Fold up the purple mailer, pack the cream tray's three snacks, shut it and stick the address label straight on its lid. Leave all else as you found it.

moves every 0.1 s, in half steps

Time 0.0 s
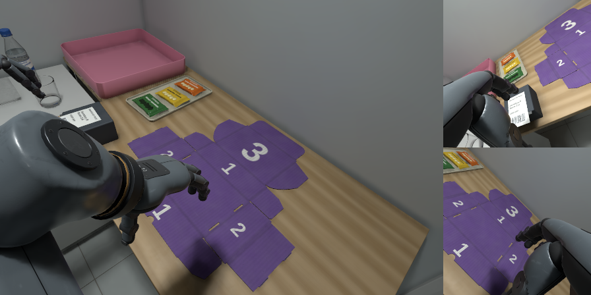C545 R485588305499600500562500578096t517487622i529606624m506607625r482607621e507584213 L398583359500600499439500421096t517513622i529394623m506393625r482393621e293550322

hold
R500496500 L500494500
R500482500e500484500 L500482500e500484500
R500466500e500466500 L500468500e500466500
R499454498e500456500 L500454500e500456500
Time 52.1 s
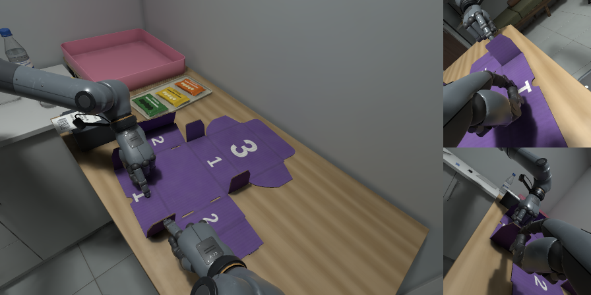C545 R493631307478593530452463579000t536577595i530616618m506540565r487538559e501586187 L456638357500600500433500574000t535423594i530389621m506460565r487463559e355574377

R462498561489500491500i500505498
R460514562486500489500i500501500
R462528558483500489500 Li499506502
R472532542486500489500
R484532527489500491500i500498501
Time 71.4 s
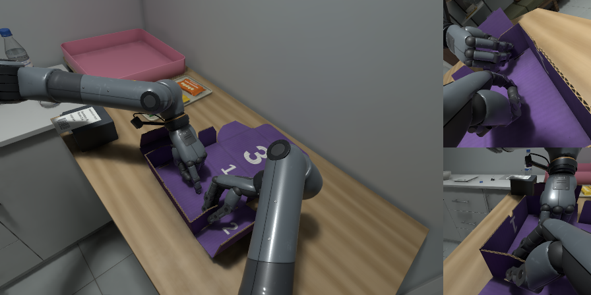C545 R504630327451578460437500578000t518535624i524550624m506550625r487550621e511598248 L488638362500600500432500573000t535423594i530389620m506460565r487463559e386582377

R501506496500502500500t500504499i500498499m500499499r500499499
R504500493500506500500t501500500i500501500m500501500r500501500 Li499510503
R506494494500506500500t500499500i500501500r500502500
R509488494500506497500t500498500i500502500m500502500r500502500
R518462507506504492500t500498500i500502500m500503500r500503500 Li499510504
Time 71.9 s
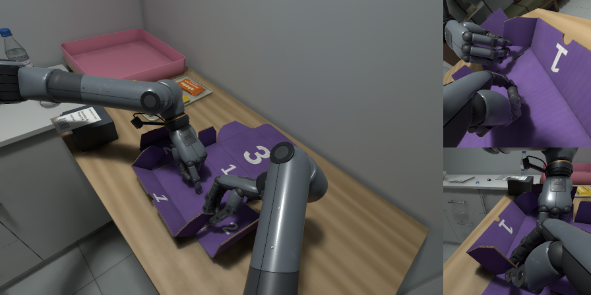C545 R506627326451579463440501580003t518533624i524552624m506552625r487552621e511598245 L488638362500600500432500573000t535423594i530390620m506460565r487463559e386582377

R531434520513502482500t500496500i500505500m500505500r500505500
R544430533514502477500t499491500i501513501m500511500r499513500
R552442538514500477500t499489499i501515500m500511499r499511500
R563458547516500479500t499493500m500512500r499508499 Li499509503
R571476554514500480500t500499500r499507500 Li499510503
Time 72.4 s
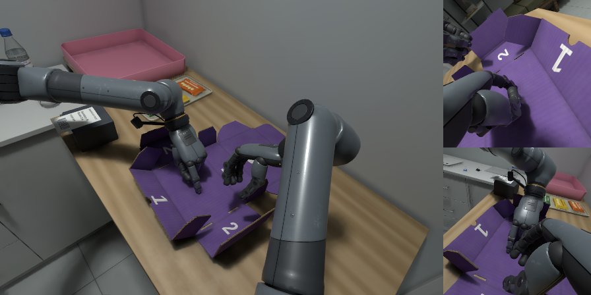C545 R521612336468591475441501581029t517522623i525568624m506567624r486565621e517590250 L488638362500600500432500573000t535423594i530390621m506460565r487463559e386582377

R572492555511502480500i500502500
R568506551510502482500 Li499509502
R552526538507500487500
R532544524504500493500 Li499510503
R514558511503500494500
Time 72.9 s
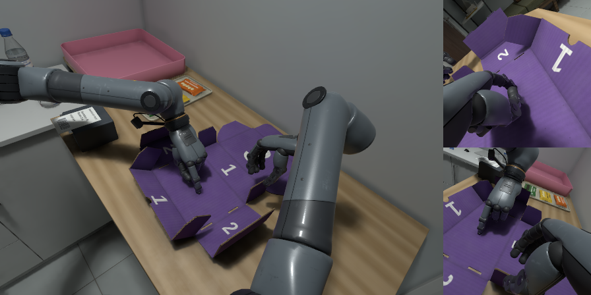C545 R535618346479596481442503582029t517524624i526569624m506570625r485570621e518582262 L488638362500600500432500573000t535423594i530389620m506460565r487463559e386582377

R504558504t500503500m500498500r500498500
R501550501t500506500i500497500m500495500r500495500
R501536501m500495500r500495500
R499520501499500499500t499505500i500496500m500495500r500495500
Rt499504500i500496500m500495500r500495500
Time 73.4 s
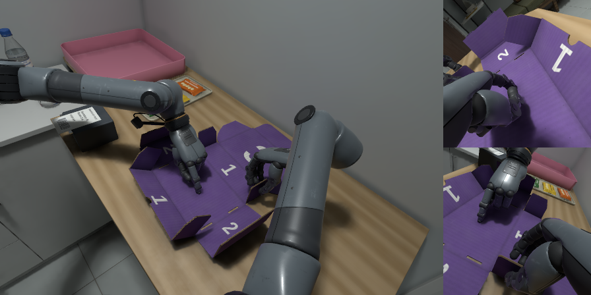C545 R535627347480596481442504581019t517530624i525566624m506564625r486564621e516585262 L488638362500600500432500573000t535423594i530389620m506460565r487463559e386582377

R500500503497500500500t500504500i500496500m500495500r500495500 Li499511504
Rt500504500i500496500m500495500r500495500
R500502503499500499500t500504500i500496500m500495500r500495500
Rt500505500i500496500m500495500r500494500 Li499511503
R501502501499500499500t500505500i500496500m500494500r501494500
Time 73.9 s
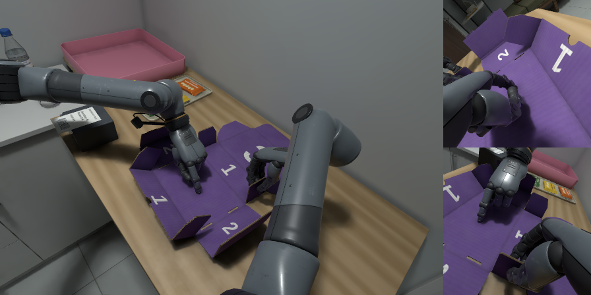C545 R535627347481596480442506581004t517537624i525559624m506555625r487555621e516584263 L488638362500600500432500573000t535423594i530390621m506460565r487463559e386582377

R501502501t500505500i500496500m500495500r500495500
R500502503497500500500t500500499i500496500m500499499r500499499
Rt500500499i500496500m500500499
Ri500496500
R501500501t501509498i500498499m500497499
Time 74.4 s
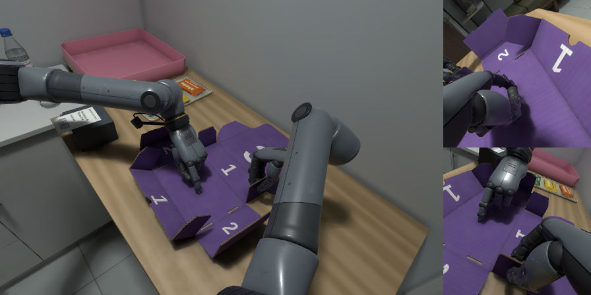C545 R535627347482596479442507581001t516536624i524554625m506554625r487554621e516584263 L488638362500600500432500573000t535423594i530390621m506460565r487463559e386582377

Rt502518494i499493497m500494498r500498499
Rt503526489i499489494m500492496r500497499
R500500503i499488494m500491495
Ri499488494
R500498503r500496498
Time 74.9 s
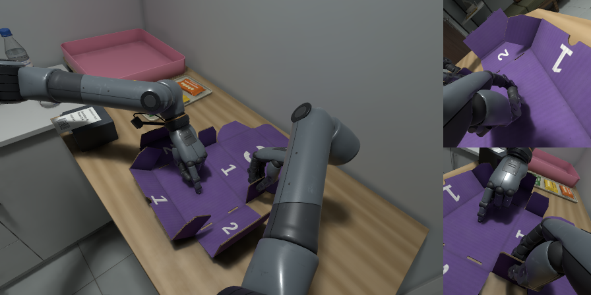C545 R534627347482596479442507581000t516539623i524553624m506553625r487554621e516584263 L488638362500600500432500573000t535423594i530390621m506460565r487463559e386582377

hold
hold
R492494494513502487500t504522491i499489495r500497499
R483488486524500473500t503519492i499490496m500492496
R479486479527500468500t503517494i499491497m500493497
R477490480526500469500t503516494i499492497
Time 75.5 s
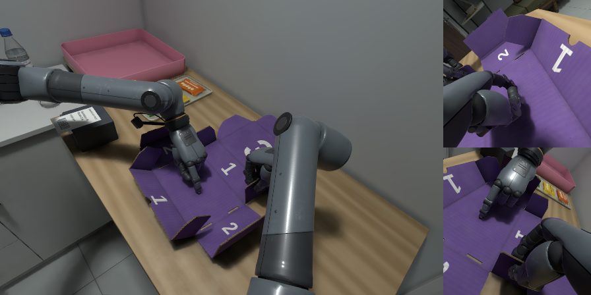C545 R532626345498600493443505582000t516539623i524554624m506554625r487554621e516591250 L488638361499600499432500573000t535423594i530390620m506460565r487463559e386582377

R475492483526500469500t503515495
R472494483524500468500i499493497
R470496482523500466500t503515495m500494497
R470500482523502466500i500494497r500498499
R470504484524502468500t503514495
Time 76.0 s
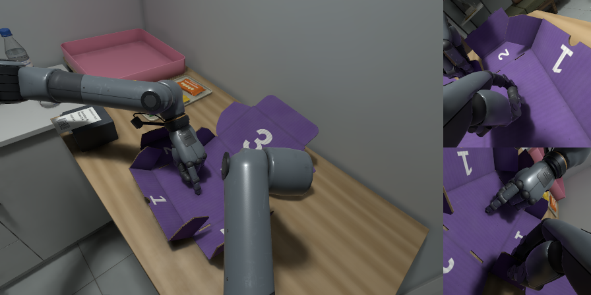C545 R526625341529595515445504583000t516539623i524553624m506553625r487553621e511599231 L488638361499600499433500574000t535423594i530390620m506460565r487463559e386582377

R470506484523502469500 Li499512504
R468512481517502475500
R466516480513504482500
R468518481509504492500
R473520484506502497500
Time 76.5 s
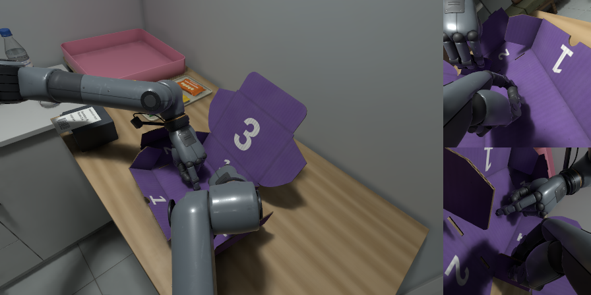C545 R519627336549583528448502585000t516538623i524553624m506553625r487553620e502605218 L488638361499600499433500574000t535423594i530390621m506460565r487463559e386582377

R477522489503502500500
R482520490500502503500
R489514494i500495498
R496510499
hold
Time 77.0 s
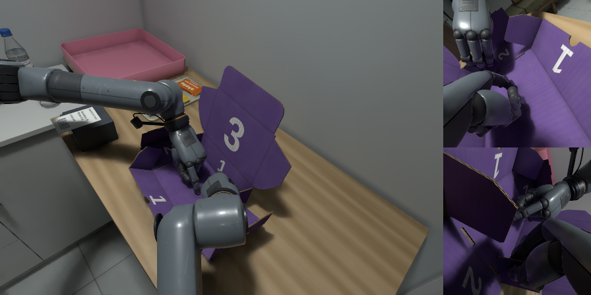C545 R516629334549582530448500586000t516538623i524554624m506553625r487553620e498607215 L488638361499600499433500574000t535423594i530390621m506460565r487463559e386582377

hold
L496474507
L491432506
L484408501504502504500i500501500
L472412497500506503500i501493498e479458518
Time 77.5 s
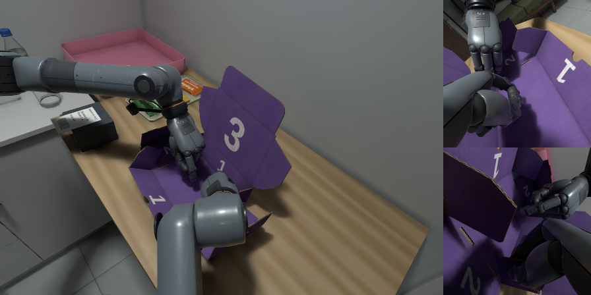C545 R516629334549582530448500585000t516539623i524554624m506553624r487553620e498607215 L486626362497600501433497574000t535423594i528400624m506460565r487463559e385577380

L456424496497510500500i501491497e467462515
L441434494496514501500i501493498e455468511
L429442494494516503500e446468508
L429448494493516501500i500498499
L455470494
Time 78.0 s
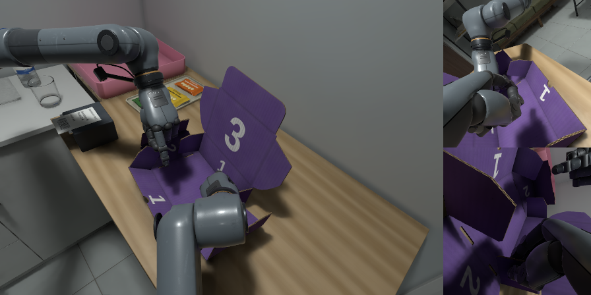C545 R515629334549582530448500585000t516539623i524554624m506553624r487553620e498607215 L470608360497600499443500582000t535423594i529390621m506460565r487463559e372568383

hold
L500500500
Rt505514495m500494497
hold
hold
L499500499
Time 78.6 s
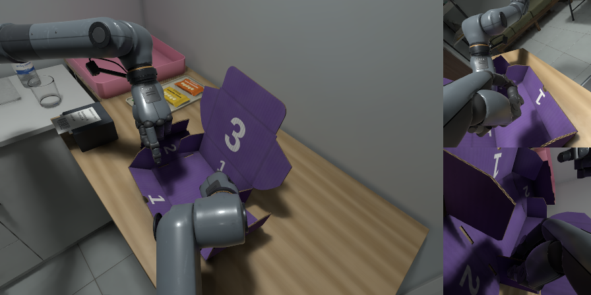C545 R515629334549582530448500585000t517539623i524554624m506553624r487553620e498607215 L468607360497600498444500583000t535423594i530390620m506460565r487463559e371567383

L500500497
L500500497
hold
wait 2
Lt500504506i500500501m500500502
Lt498523521i500501502m500502516r500503510
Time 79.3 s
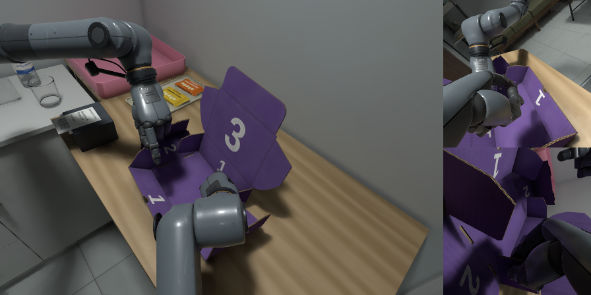C545 R515629334549582530448500585000t517539623i524554624m506553624r487553620e498607215 L468606359497600498444500583000t535423596i530390621m506460565r487463559e371567383

Lt492552530i500503502m500480547r500495538
Lt487574522i500504502m500450555r498463558
Lt485565507i500503501m500440538r495437548
Lt489541497i500502501m500459512r495439521
Lt494518496m500479500
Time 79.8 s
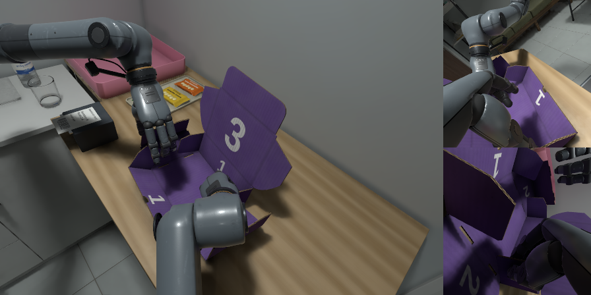C545 R515629334549582530448500585000t517539623i524554624m506553624r487553620e498607215 L468607359496600498444500583090t519506624i529393623m506405626r483408624e371567383

Lt498507498m500488499r499485498
Lm500492499
L499504501t500496501i500502501m500503499r500501499
L494528506496498499500t500490502i499508502m500511500r501508499
L491554511492498497500t500490501i499511501m500512500r501511499
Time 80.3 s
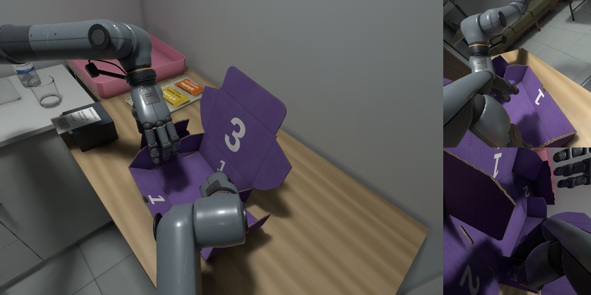C545 R515629334549582530448500585000t517539623i524554624m506553624r487553620e498607215 L467609360497600496443501582093t517508623i529397625m506400624r482398621e370568382

L493564510494498497500t499488500i499512500m500512500r501511500
L497562503t499496500i500503500m500505500r501506500
L499550499t500496500i500504500m500505500r501506500
L500536500t500494500i500504500m500505500r500505500
L499522501t500495500i500503500m500505500r500505500
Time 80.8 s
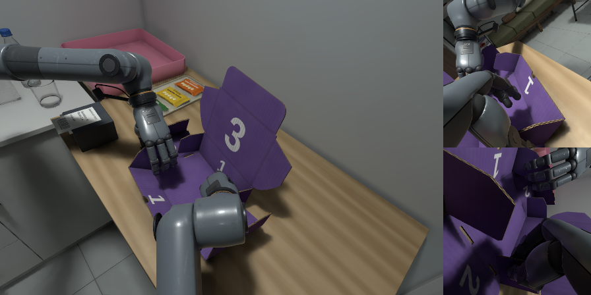C545 R515629334549582530448500585000t517539623i524554624m506553624r487553620e498607215 L466623361498600494442504582069t517496624i528410625m506412625r484411621e368574380

Lt500496500i500504500m500505500r500505500
L499500504t500496500i500504500m500505500r500505500
L499498504t500496500m500505500r500505500
L499498504t500496500i500504500m500505500r500505500
L499500504t500496500i500504500m500505500r500505500
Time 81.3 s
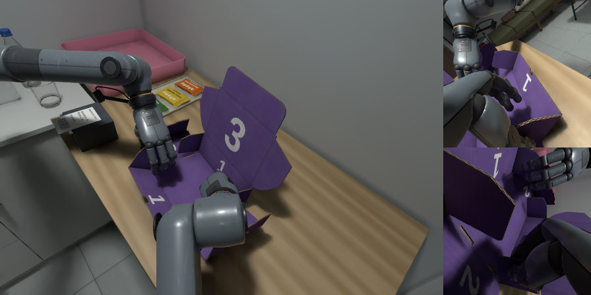C545 R515629334549582530448500585000t517539623i524554624m506553624r487553620e498607215 L466624362498600494442504582056t517490624i527415625m506420625r484419621e367574380

L499500504500502500500t500496500i500504500m500505500r500505500
Lt500496500i500504500m500505500r500505500
L499500501501500501500t500496500i500505500m500505500r500505500
L497500503501500501500t500496500i500505500m500505500r500505500
L499500504t500496500i500505500m500505500r500505500
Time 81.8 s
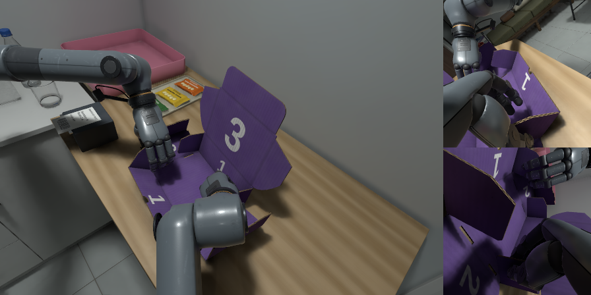C545 R515629334549582530448500585000t517539623i524554624m506553624r487553620e498607215 L465624363498600494443503582042t517484624i526422625m506428625r485427621e367574380

L499500504t500496500i499505500m500505500r500505500
Lt500495500i499506500m500505500r500505500
L499500501t500495500i499506500m500505500r500505500
L499500504t500495500i499506500m500505500r500505500
L499500504501502501500t500495500i499506500m500505500r500505500
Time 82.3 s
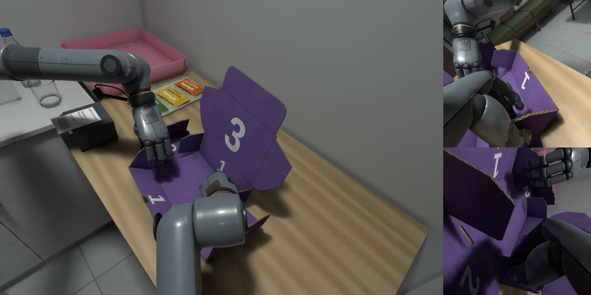C545 R515629334549582530448500585000t517539623i524554624m506553624r487553620e498607215 L464624364498600494443503582027t517477624i526431625m506436625r486435621e367574380

L497502503t500495500i499506500m500505500r500505500
L499500501t500495500i499507500m500505500r500505500
L500500503t500495500i499507500m500505500r500505500
L499500504t500494500i499507500m500505500r500505500
Lt500494500i499507500m500505500r500505500
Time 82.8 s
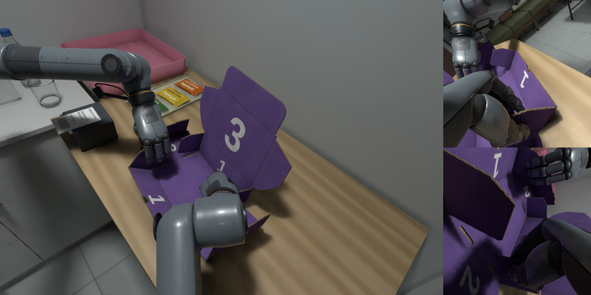C545 R515629334549582530448500585000t517539623i524554624m506553624r487553620e498607215 L464624364497600495444503583011t517470624i525441625m506444625r486442621e367574380

L497500503t500494500i499507500m500505500r500505500
Ri500496499m500493497 L499500504t500494500i500505499r500505500
L499500504t500494500
L497500503501502501500t501490496i499507497m500503498r500506500
Lt502481492i499512495m500506496r500503499
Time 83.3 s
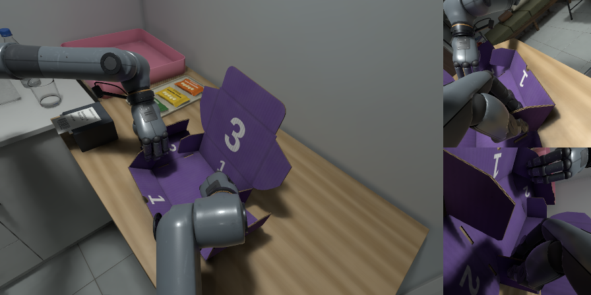C545 R515629334549582530448500585000t517539623i524554624m506553624r487553620e498607215 L463624365497600495444502583000t517464624i524448625m506448625r487449622e366573380

Lt503474488i499516493m500508495r500505498
L501500501r500505498
Lm500507497r500504498
hold
Rt504515495i500494498m500493496 L504502501t503476490i499514494m500506497
Rt504517494i499493498m500492496r500498499 L518508507499504507500t503477491i499513495
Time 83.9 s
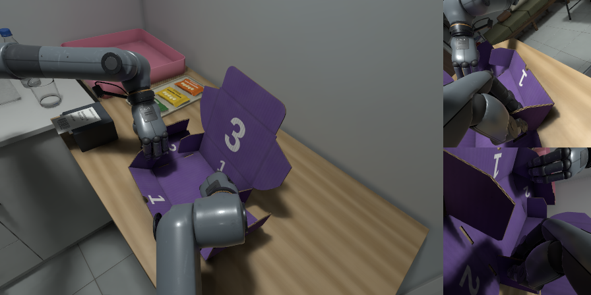C545 R515629334549582530448500585000t517539623i524554624m506553624r487553620e498607215 L463624366497600496445502583000t517463623i524450624m506449624r487450621e367573380

L534516514497510514500t503479491i499512495m500505497r500503499
Ri499493497 L538526519496510516500t503479492i499511495
L532534519493506513500t502480492
L524536516490504510500t502481493i499511496r500504498
L516536510493504507500i499510496m500505498r500505498
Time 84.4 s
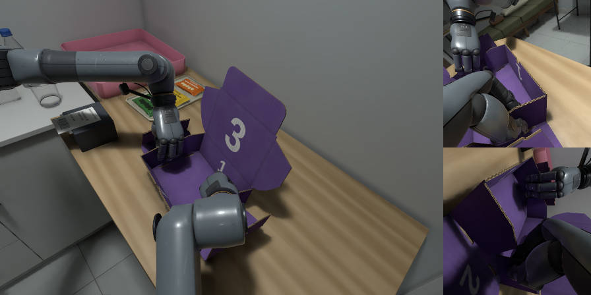C545 R515629334549582530448500585000t517539623i524554624m506552624r487552620e498607215 L471629369485598490451501587000t517463623i524449625m506449624r487449622e384576380

L508532506496502504500t502482493
R503510500500502500500 L501528501
R499514496507504487500 L497522500
R494516494513506476500
R493518493516506470500
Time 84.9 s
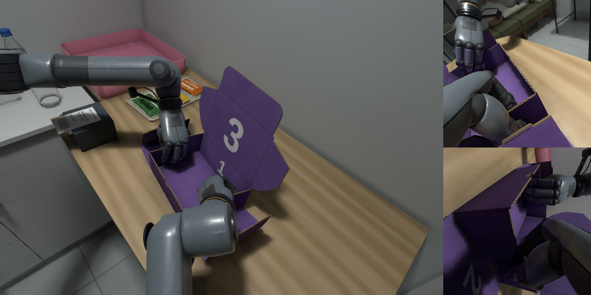C545 R515630333557576533450500587000t516539623i524553624m506553625r487553620e494609212 L473632370483598489451502587000t516465623i524451624m506450624r487451621e387578380

R492516494517506469500
R492514494514506472500
R494512497511504475500 Li499507497m500503498
R497510500509504480500 Lt503481493
R500510503507504484500
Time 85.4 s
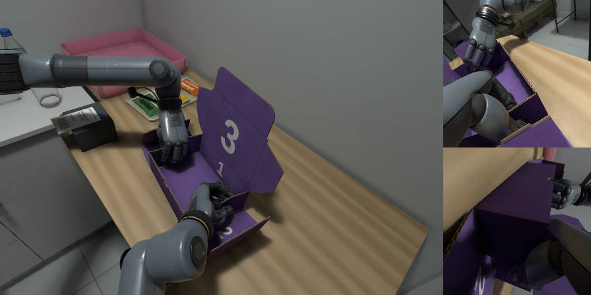C545 R513631333574555539453500588000t517539624i524553624m506553625r487554620e479615207 L473632370483598489451502587000t516465623i524451624m506450624r487451621e387578380

R501510504507502484500i500495498m500491494
R501508504506502486500
R500508503503502492500
hold
hold
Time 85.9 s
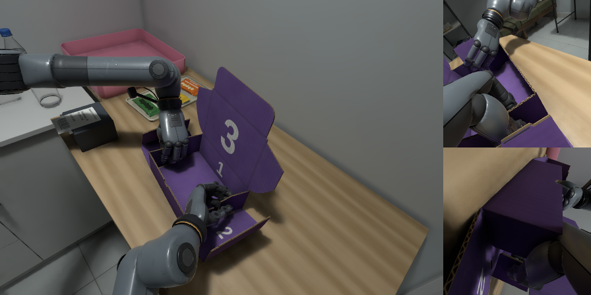C545 R513631333579547541454500589000t517539624i524553624m506553624r487554620e473616207 L473632370483598489451502587000t516465623i524451624m506450624r487451621e387578379

hold
Lt504481494i500505498m500502499
R501508501 L496510501499498501500t502491498i500503499m500501500r500502499
R500508500497500503500 L494506503500496500500t499500500i500499500m500500499r500499500
R499508499 L494502503500494500500t500501500m500499500
R499508499497502503500 L496490504500494500500t500499499m500500499
